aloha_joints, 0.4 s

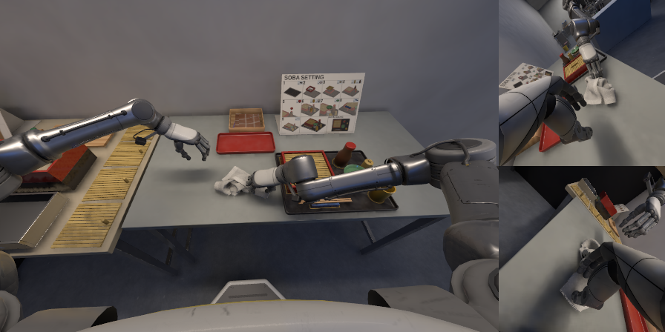R joints 58 55 -94 123 25 -30 24, 506 -68 844, 23 3 -97, 16 98 7, 37, tips 14 24 134, 25 78 135, 6 77 135, -11 77 131. L joints 57 62 -57 105 108 -57 -45, 602 182 954, 1 -9 -100, 0 100 -9, 44, tips 14 -21 134, 25 -81 136, 6 -81 135, -11 -82 131. Torso joints 758. Base. Head -3 50. Camera 133 -4 1451, 64 -3 -77, -5 -100 0
[0.991, 1.073, -0.998, 1.838, 1.884, -0.997, -0.794, 0.43, 0.014, -0.021, 0.134, 0.025, -0.081, 0.136, 0.006, -0.081, 0.135, -0.011, -0.082, 0.131, 1.007, 0.969, -1.643, 2.154, 0.444, -0.532, 0.423, 0.35, 0.014, 0.024, 0.134, 0.025, 0.078, 0.135, 0.006, 0.077, 0.135, -0.011, 0.077, 0.131, 0.758, 0.000, 0.000, 0.000, -0.051, 0.873]

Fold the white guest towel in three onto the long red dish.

[0.991, 1.073, -0.998, 1.837, 1.884, -0.997, -0.794, 0.43, 0.014, -0.020, 0.134, 0.025, -0.081, 0.136, 0.006, -0.081, 0.135, -0.011, -0.082, 0.131, 1.003, 0.963, -1.644, 2.143, 0.443, -0.527, 0.420, 0.34, 0.014, 0.024, 0.134, 0.025, 0.078, 0.136, 0.006, 0.078, 0.136, -0.011, 0.078, 0.131, 0.757, 0.000, 0.000, 0.000, -0.050, 0.873]
